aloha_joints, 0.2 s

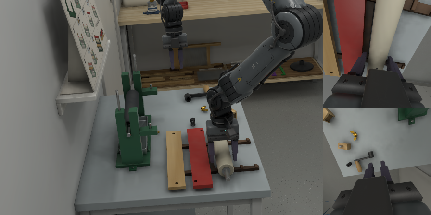R joints 35 66 -102 113 -27 -31 24, 187 -279 910, -1 17 -99, 100 0 0, 22. L joints -33 36 -39 97 -3 -49 -37, 67 236 797, 0 0 -100, -100 0 0, 60. Torso joints 675. Base. Camera 195 1562 1648, 3 -89 -45, -100 1 -9
[-0.584, 0.622, -0.675, 1.686, -0.050, -0.861, -0.647, 0.64, 0.610, 1.160, -1.772, 1.978, -0.478, -0.534, 0.418, 0.24, 0.675, 0.000, 0.000, 0.000]

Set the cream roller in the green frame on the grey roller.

[-0.584, 0.622, -0.675, 1.686, -0.050, -0.861, -0.646, 0.21, 0.610, 1.160, -1.772, 1.978, -0.479, -0.534, 0.418, 0.24, 0.675, 0.000, 0.000, 0.000]
